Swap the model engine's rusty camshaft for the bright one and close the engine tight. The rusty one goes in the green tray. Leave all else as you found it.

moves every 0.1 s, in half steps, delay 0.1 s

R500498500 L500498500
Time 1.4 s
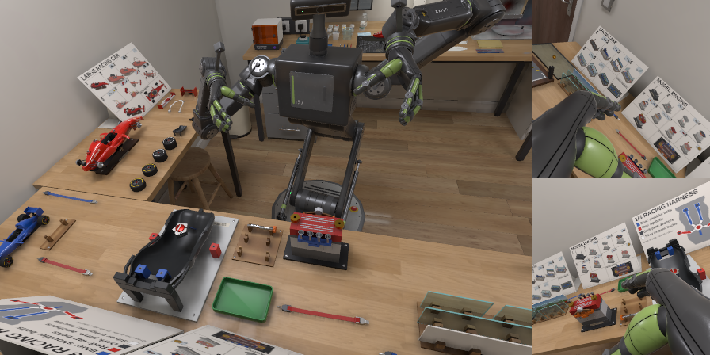C543 R467616450575545451447496415096t515488623i521606624m504606625r487607622l472604602e420665516 L553588402427547450438487578096t515512623i521394624m504394625r487393622l472396602e638573481

R500494500 L500494500
R500484500e500486500 L500484502e500484500
R499470502e500472502 L500470502e500468500
R499456502e500458500 L500456500e500458500
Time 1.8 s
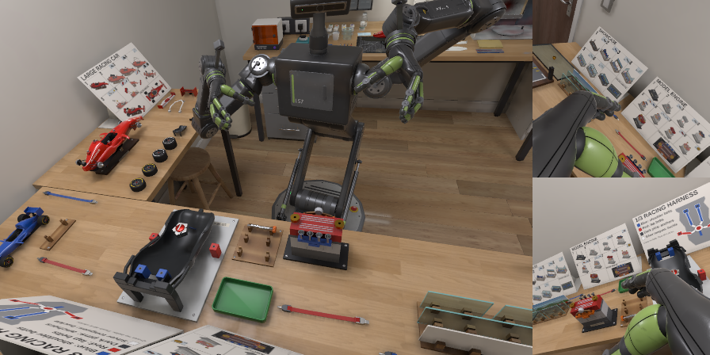C543 R467612450575545451447496415096t515488623i521606624m504606625r487607622l472604602e420662515 L553584402427547450438487577096t515512623i521394624m504394625r487393622l472396602e638570481

R500448500e497450495 L498446500e498456500
R500448500e497450495 L498448500e498456500
R500456502e500456500 L500456502e500458500
R500456502e500458502 L500458502e500458500
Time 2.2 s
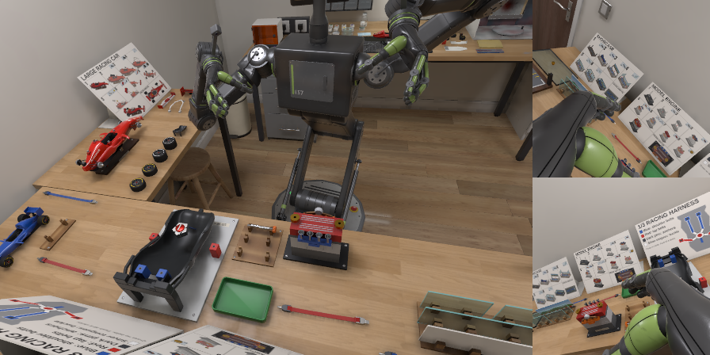C543 R467602450575545451447496415096t515488623i521606624m504606625r487607622l472604602e420651515 L553574402427547450438487577096t515512623i521394624m504394625r487393622l472396602e638560481

R500454502e500456500 L500454502e500458500
R500456500e500458500 L500454502e500458500
R500458500e500460502 L499458502e500458500
R499458502e500460502 L499458502e500458500
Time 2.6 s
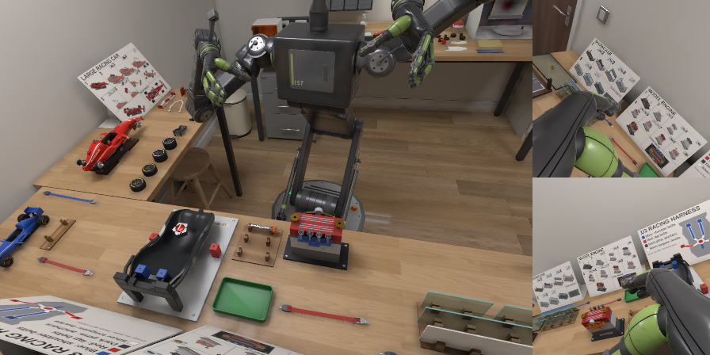C543 R467592450575545451447496415096t515488623i521606624m504606625r487607622l472604602e420642515 L553564402427547450438487577096t515512623i521394624m504394625r487393622l472396602e638551481

R499460502e500462502 L500460500e500458500
R500468502e504470507 L500468502e501462498
R500482502e504484507 L500482502e501476498
R500494502
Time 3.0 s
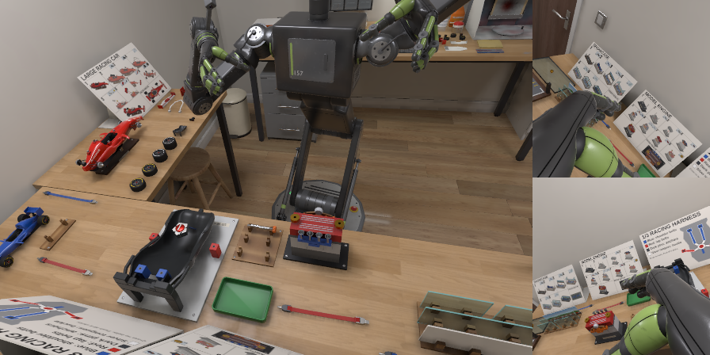C543 R467586450575545451447496415096t515488623i521606624m504606625r487607622l472604602e420635516 L553558402427547450438487577096t515512623i521394624m504394625r487393622l472396602e638543481

hold
hold
hold
hold
B504502503
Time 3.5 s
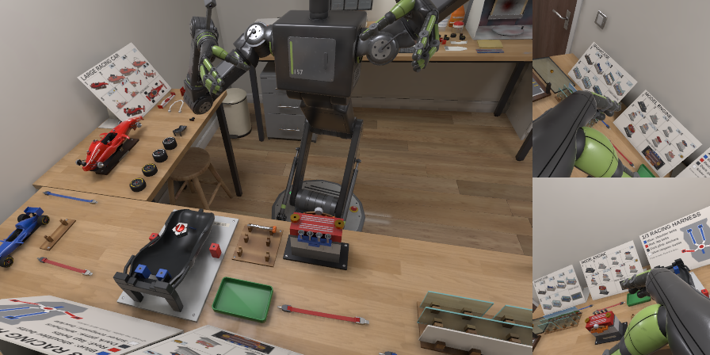C543 R467586450575545451447496415096t515488623i521606624m504606625r487607622l472604602e420635516 L553558402427547450438487577096t515512623i521394624m504394625r487393622l472396602e638543481

B514507511
B526514520
B537521529
B546526535
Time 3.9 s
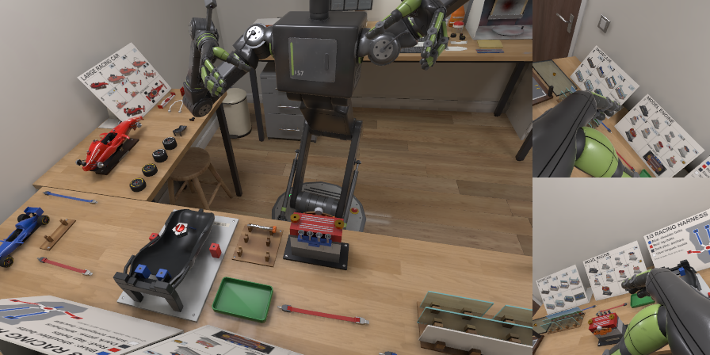C543 R471585440577545454450495413096t515488623i521606624m504606625r487607622l472604602e422635497 L558557396429546446435487575096t515512623i521394624m504394625r487393622l472396602e642543475

B550529539
B549529539
B545526536
B538521530
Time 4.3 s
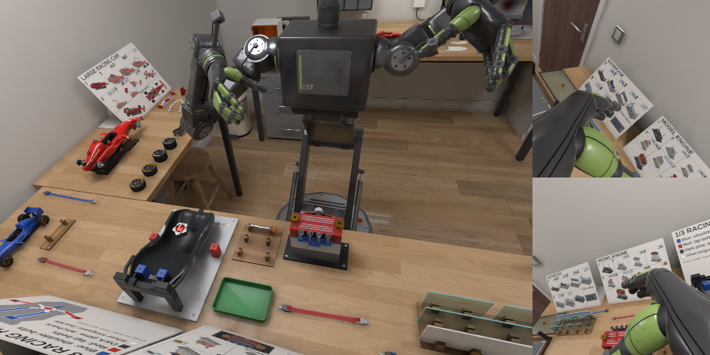C543 R485586405581545464461496408096t515488623i521606624m504606625r487607622l472604602e430635460 L577559371436547439427486567096t515512623i521394624m504394625r487393622l472396602e650543463

B528516522
B515509512
hold
hold
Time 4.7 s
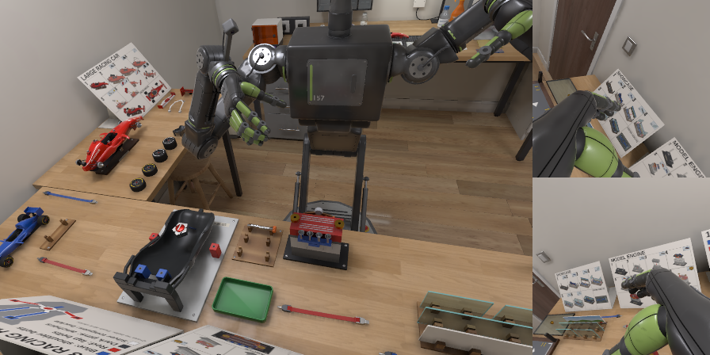C543 R494586391583545468466496406096t515488623i521606624m504606625r487607622l472604602e433635447 L588558363439547436423486563096t515512623i521394624m504394625r487393622l472396602e654543460

hold
hold
hold
hold
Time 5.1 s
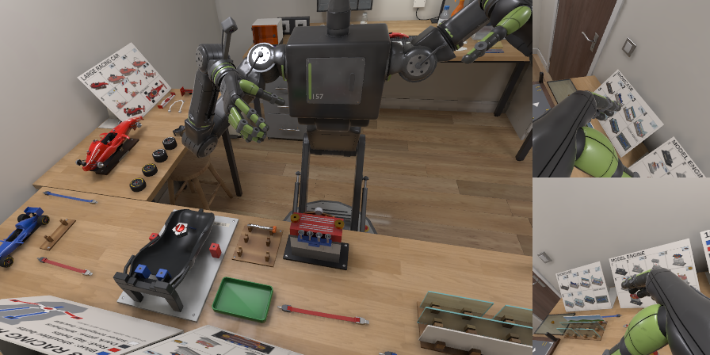C543 R493586393583545468466496406096t515488623i521606624m504606625r487607622l472604602e433635447 L587558365439547435423487563096t515512623i521394624m504394625r487393622l472396602e654543459

hold
hold
hold
hold
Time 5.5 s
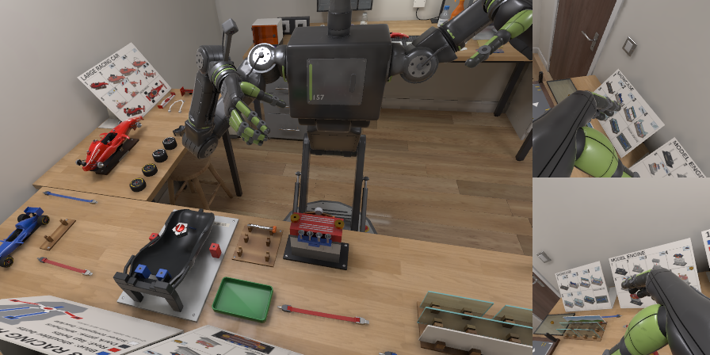C543 R493586392583545468466496406096t515488623i521606624m504606625r487607622l472604602e434635447 L587558364439547436423487563096t515512623i521394624m504394625r487393622l472396602e654543459

Li501500500r500508501l500501501
Li502500500m501500500r500538496l502520507
Lm502500500r502563471l505552498
Li502500500r502553450l507562471
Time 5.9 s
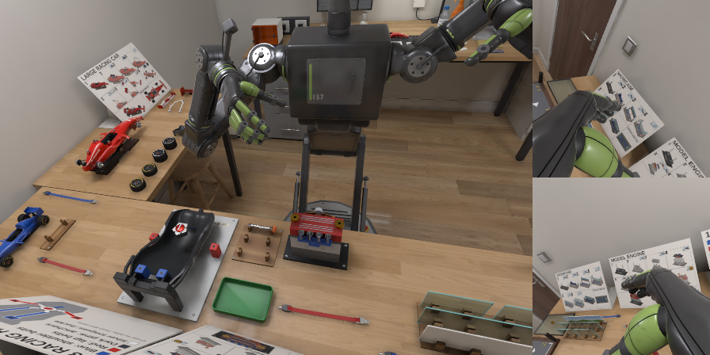C543 R493586392583545468466496406096t515488623i521606624m504606625r487607622l472604602e433635447 L587558364439547436423487563096t515512623i522395624m505394625r487420621l473409608e654543459

Lr502526452l505540452
Lr501504474l502513464
Ll500500483
Lr500499497
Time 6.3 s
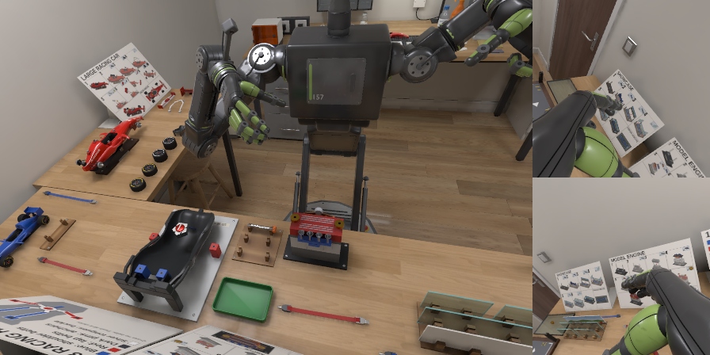C543 R493586393583545468466496406096t515488623i521606624m504606625r487607622l472604602e434635447 L587558364439547436423487563096t515512623i524395624m506394625r490460568l478462564e654543459

Lr500500498l500499497
Ri501500500r500492501l500499501
Ri502500500m501500500r500462496l502480507
Rm502500500r502437471l505448498
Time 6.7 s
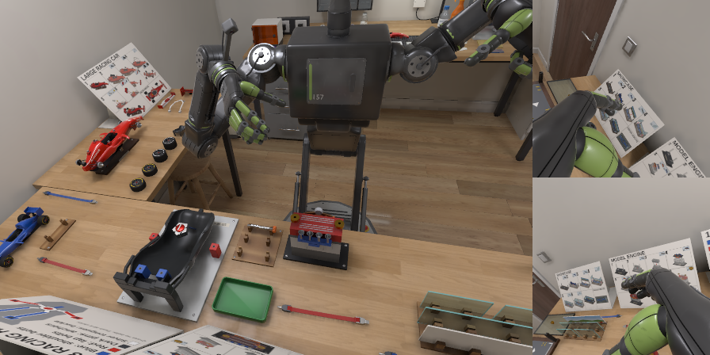C543 R493586393583545468466496406096t515488623i522605624m504606625r487592623l472599605e434635447 L587558364439547436423487563096t515512623i524395624m506394625r490460566l478461560e654543459

Ri502500500m502500500r502447450l507438471 Ll501500500
Rr502475452l505460452
Rl502487464
Rr501500492l500500483
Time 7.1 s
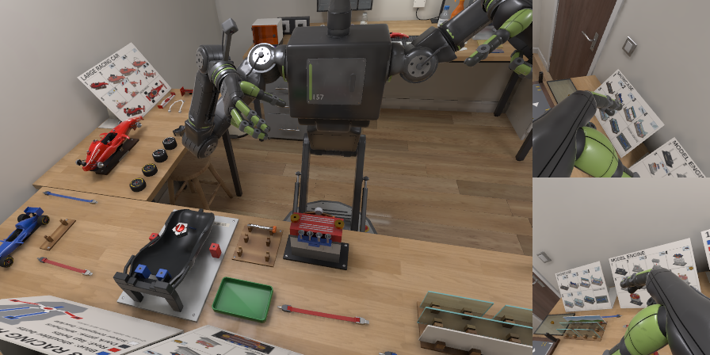C543 R493586393583545468466496406096t515488623i524605624m506606625r489540569l478538565e434635447 L587558364439547436423487563096t515512623i524395624m506394625r490460566l479461560e654543459

Rr501500498
R506506501503496497500t500511501i500485501m500488500r500500498l501501497 L500500502500504500500t500489501i500515501m500512500
R516518500510490490500t500512501 L501504504500510498500
R529534500518482479500t500514501i500488500m500488500 L501510506499520496500t500486501i500512500m500512500
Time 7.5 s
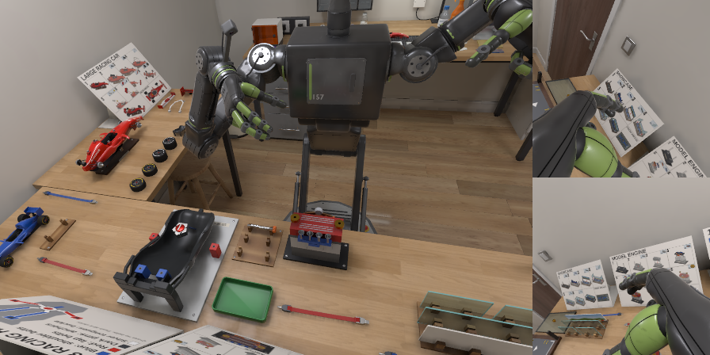C543 R495588393586543472469500405083t515497624i524593626m506597625r490540566l479539560e435637447 L587558364438547438425487565083t515504624i524407626m506403625r490460566l479461560e655545459

R540550495525476467500t500512500i500489500m500488500 L502514508497528495500t500488500i500511500m500512500
R548562493532472452500t500513500i500488500m500488500 L502518508492536494500t500488500i500512500m500512500
R550570495540472435500t500512500i500488500m500488500e581596539 L502522510490542492500t500488500i500512500m500512500
R543564498544476426500t500511500i500488500m500488500e592598551 L500524510486546491500t500489500i500512500m500512500
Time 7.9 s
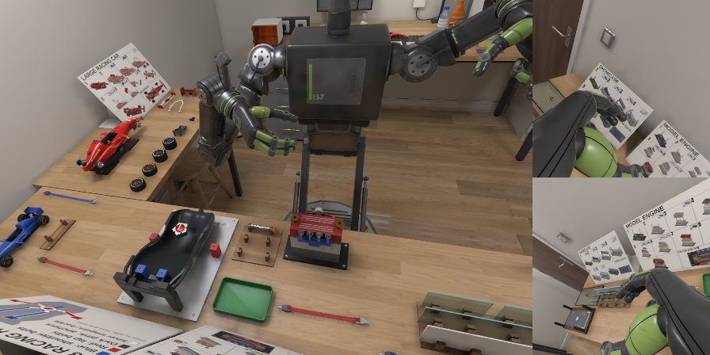C543 R505600392599513498494530405054t515512624i524579626m506583625r490540566l479539560e447654452 L587563366426548453444494583055t515489624i524421626m506417625r490460566l479461560e666560456

R531552503544482424500t500510500i500495500m500488500e592586559 L498526511481548490500t500490500i500505500m500512500
R513536503544490422500t500509500i500494500m500495500 L494530512478546487500t500491500i500506500m500505500
R498524500546496422500t500503500m500495500e564552571 L490530509476544487500t500497500m500505500
R482516494547502421500t500503500e531534579 L485532506474544485500t500497500
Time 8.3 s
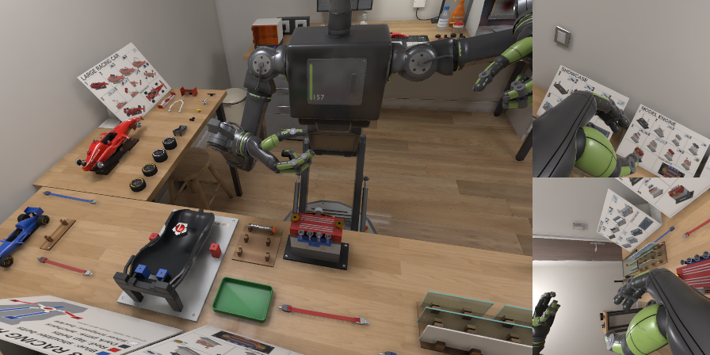C543 R509607392589455501528553420035t515522625i524571626m506573625r490540566l479539560e465669466 L586569369417549473476512596035t515479625i524429626m506428625r490460566l479461560e672586447

R468510487549508421500t501508498i499495499m500494498r500500499l500500499e525526574 L481534505474542485500t500497499i500503499m500503499
R458506479552514424500t500501500i500499500m500499500r501500500e517518566 L476538502474540484500t501486497i499507498m500507498r500500498l500500498
R453504474553516428500t500499500i500501500r500500501e518512551 L471542499473540482500t500499500i500499500m501500500r500499500l500501500
R454506472555514434500r500500501e521508536 L467542497473540482500i500497501r500500501e488534474
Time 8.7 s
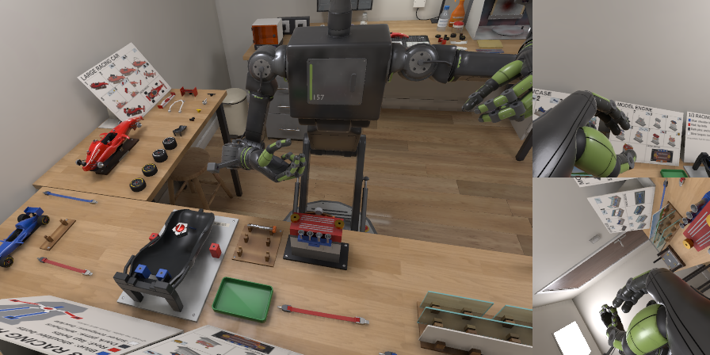C543 R500607386549419469555557439029t515525624i524569625m506569625r490540566l479539559e469673481 L582578369418556489509532594022t516470623i523434624m506433624r490460565l479461559e671601441

R458508469556514440500l500500501e518506523 L463542498476540483500r500500501l500500501e474560449
R462510468557514444500e512504509 L456544498478540483500m500499500
R470514470558510450500e521504493 L452548499475542479500
R482514473557506454500e539506474 L451550499475544479500
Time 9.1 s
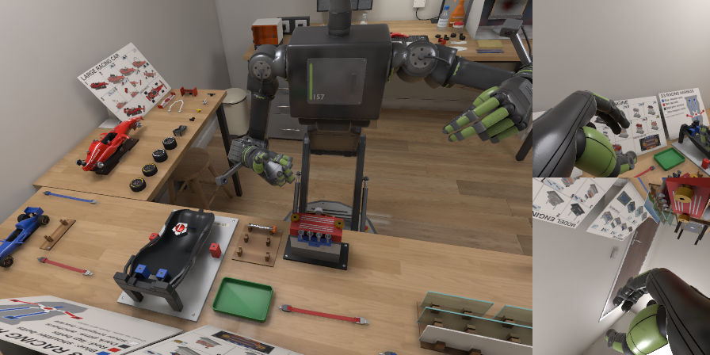C543 R491609379515424436571553453032t515523624i524570625m506570625r490540567l479539560e471674484 L574588369423564501537543582031t515476624i524430626m507430625r490460566l478461560e666611432

R493516479560502457500e526502463 L447554502475548479500
R503520485563500461500e488492458 L445558502472550478500
R514522491566498466500e458482450 L444558505472552478500
R521526495567494472500e443472439 L442560507473554480500
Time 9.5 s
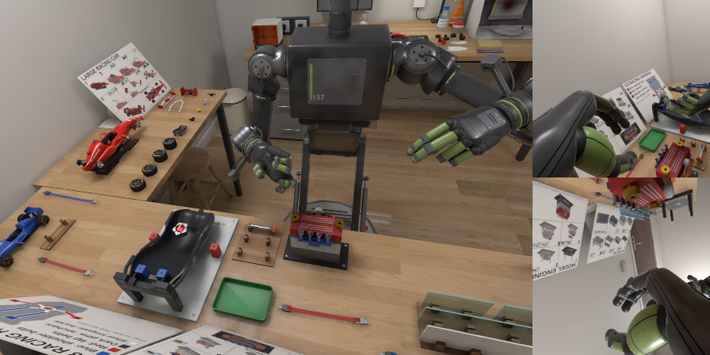C543 R491616372495465407587545478032t515523624i524570625m506570625r490540567l479539560e472673474 L562602369440579514574548548031t515476624i524430626m507430625r490460566l478461560e650624414

R524530498571494477500e456468424 L442562507473556480500
R527534500574492481500e477464411 L444564507471558482500
R527538502580492483500e466448405 L448564508472558484500
R523542503588492488500e459434403 L448564508472558484500
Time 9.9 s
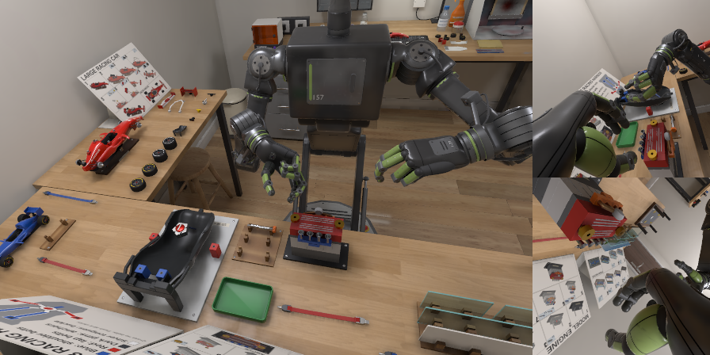C543 R497626371498520402593536505032t515523624i524570625m506570625r490540567l479539560e464665456 L551618370459589519591541502031t515476624i524430626m507430625r490460566l478461560e634628403

R513542503593494493500e461424404 L448564508472558486500
R505540505595494492500e446412418 L448566508472558486500e431494467
R500538510595494492500e430402438 L452564507473556488500e434490470
R495536515593496493500e435400451 L454560506475554489500
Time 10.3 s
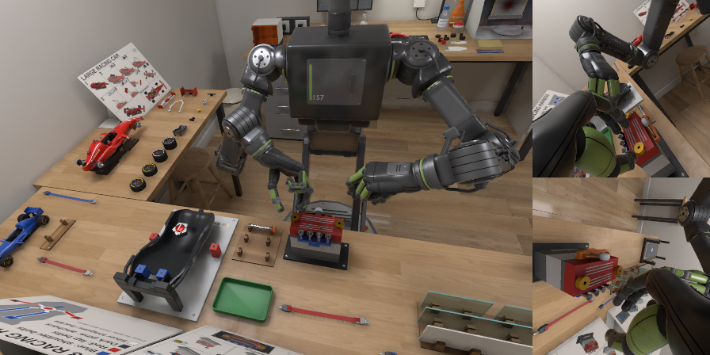C543 R499638373504579438594518529032t515523624i524570625m506570625r490540567l479539560e452646439 L540633371476596514585528455031t515476624i524430626m507430625r490460566l478461560e619627396

R494530518585496493500e456414461 L460554505477550489500
R494524518574494491500e478434468 L466544504479544490500
R500514516555496489500e491456479 L476530503485532495500
R504504516535498490500e495472487 L486518503489518498500
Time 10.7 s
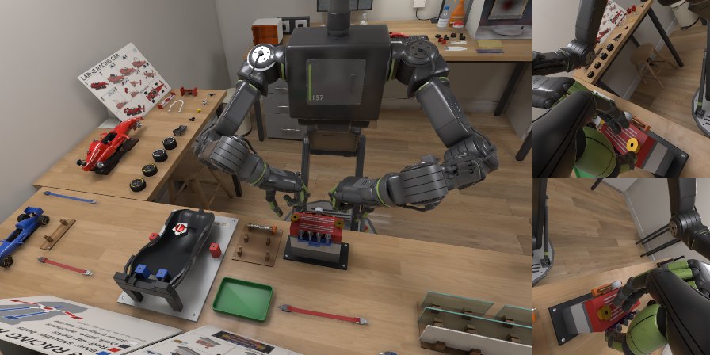C543 R498644379511599489593493535032t515523624i524570625m506570625r490540567l479539560e446631432 L533643371486599506567514427031t515476624i524430626m507430625r490460566l478461560e606626392

R505500511515498494500e497486495 L497508503494508499500
hold
R502498501500500500500 L500498502500500500500
hold
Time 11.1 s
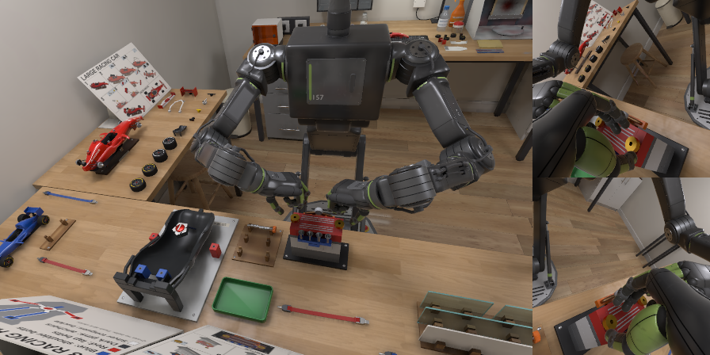C543 R498644380514599496593489535032t515523624i524570625m506570625r490540567l479539560e445629431 L532645371486599504564512424031t515476624i524430626m507430625r490460566l478461560e605626392

hold
R506504499 L496502501
R511512495e501498498 L490508502
R513522495500500498500e498496499 L486518503500500502500
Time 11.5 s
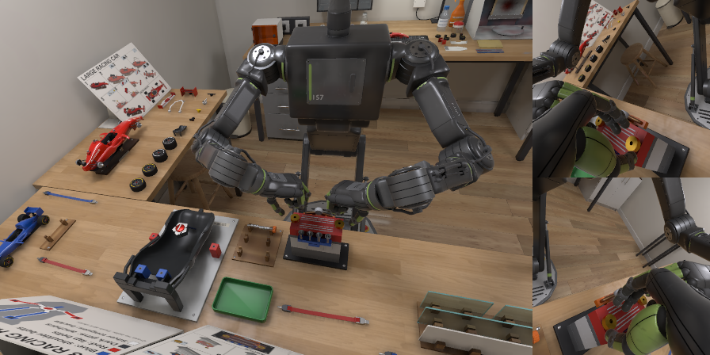C543 R500646379514599496593489535032t515523624i524570625m506570625r490540567l479539560e445629431 L531646371486599504564512424031t515476624i524430626m507430625r490460566l478461560e604626392

R513528493e502502500 L486526503
R509528496500502498500e504508501 L490526502500502502500
R506522499 L498520500
R509510484 L504512489
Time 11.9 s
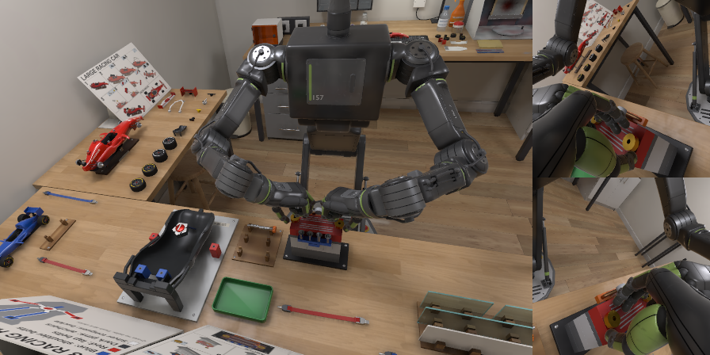C543 R501652378515599496593487534032t515523624i524570625m506570625r490540567l479539560e445630432 L529651371485599505563513423031t515476624i524430626m507430625r490460566l478461560e603629393

R513502466 L504508474
R493502477 L482500475
R466506504 L458492489
R462504540 L466488522i499504499
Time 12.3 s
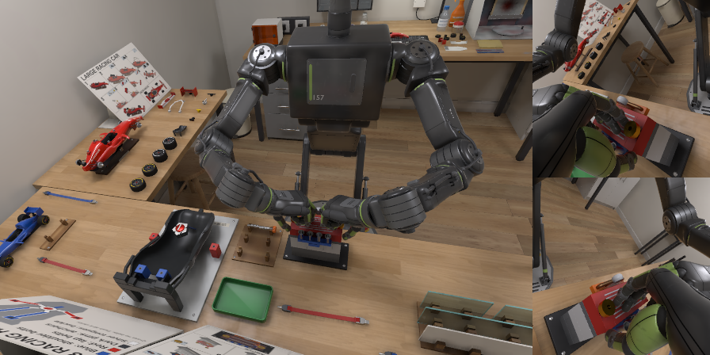C543 R500653373515599496593487534033t515523624i524573626m506570625r490540567l479539560e447629430 L525652366485599505563513424031t515476624i524429626m507430625r490460566l478461560e597626392

R477502567 L494490555
R506496562i500491499 L532498558i500501500
R533490537m501494498 L557502544i500499500
R550488493i500499500 L560508513t509494500
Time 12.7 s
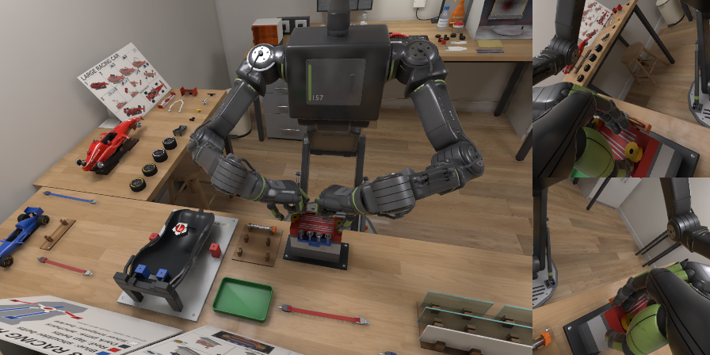C543 R500653384515599496593488534031t515523624i524569625m506570625r490540567l479539560e441633436 L529651376485599503563512423039t508485625i523431625m507430625r490460566l478461560e606631394

R549488454i500501500 L545510479t509489499
R520494438 L507506449t502497500
R494500438t491507499 L468498442
R467508471t495508499 L446492461t499501500
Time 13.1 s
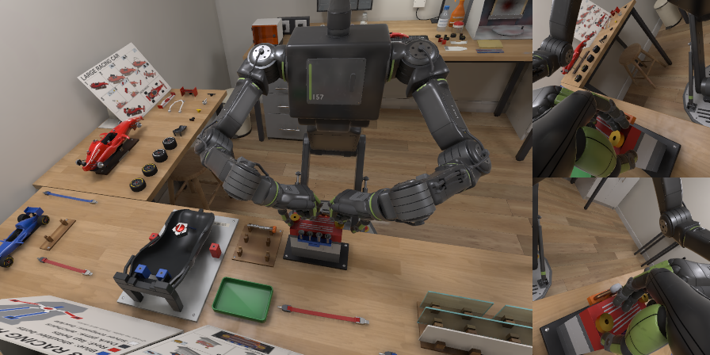C543 R505652373515599496593487534033t516522624i524570625m506570625r490540567l479539560e449628428 L531653368485599505563514423035t516476624i524426626m507424626r490460566l478461560e603629393

R449508512t499502500 L440488489t499501500i499505500m499507499
R458506551498500500500 L463488527i499507499m500502500e485496497
R478502575 L495488557i500502500m499500500
R505496565t501500500i501491499 L532496560m500499500
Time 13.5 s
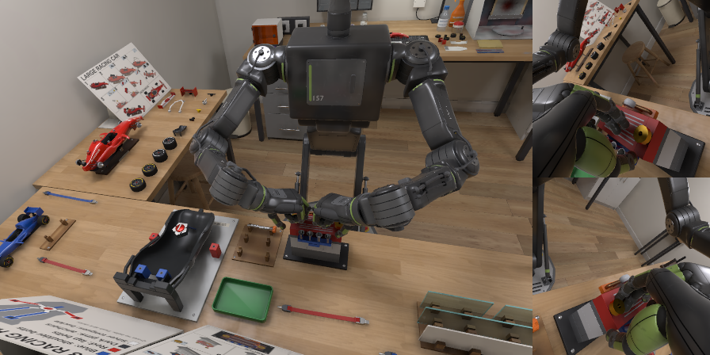C543 R498654380515599495593488534035t514524624i524572626m506575626r490540567l479539560e442631435 L524651371485599504563513424031t515476624i523431625m506431625r490460566l478461560e599628392

R531490538e505514505 L557504544i500499500
R549488491i500499500m500499500 L560508513t509493500
R549488454 L544510477t509489500
R520494436i500501500 L505506450t502497500
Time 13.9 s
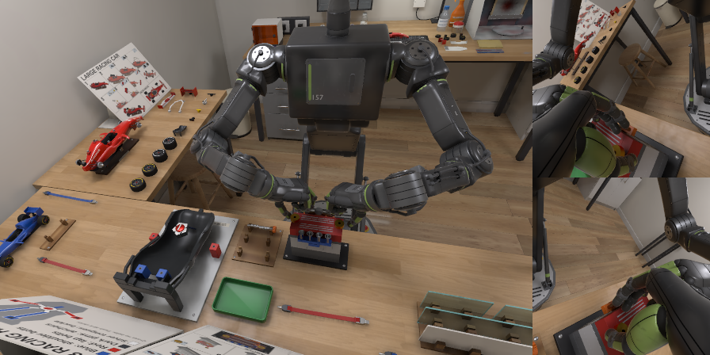C543 R505652380514599496593488534036t524518625i524569625m506570625r490540567l479539560e446631432 L535652374485599504563513423031t516476624i523430625m506430625r490460566l478461560e609631395

R493500436t491506499 L468498442
R469506470t494508499 L446492461t498501500
R450508514t498502500 L442488489m499506499
R458506551t500500501 L463486527t499501500i499507499m500502500
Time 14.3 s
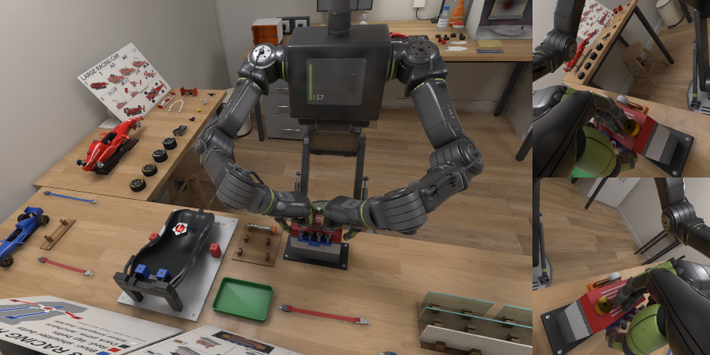C543 R500653373515599496593487534032t514525624i524573626m506570625r490540567l479539560e447629430 L525652366485599505563514424031t515476624i524429625m506430625r490460566l478461560e597626392

R478502573t501499500 L495488557i500502500
R507496564i500491499 L532498558
R533490537m501494499 L555504545m500499500
R549488491i500499500 L560510513t509494500
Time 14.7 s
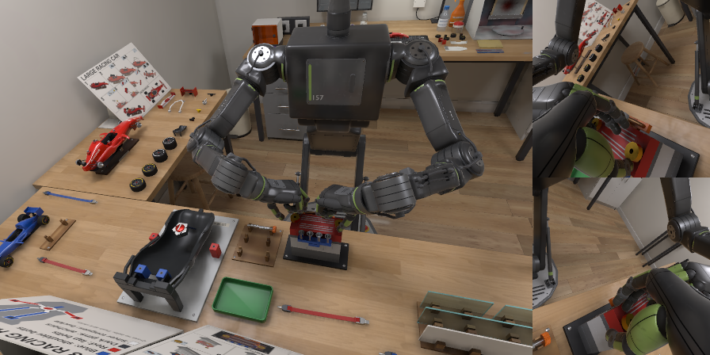C543 R500653384515599495593488534031t515524624i524569625m506570625r490540567l479539560e441632436 L529651376485599503563512423039t508485625i524431625m506431625r490460566l478461560e606631394

R547488454 L545510479t510489500
R520494438i500501500m500501500 L507504449t502497500
R495500435t491507499m500501500 L468498442
R467508471 L446492461
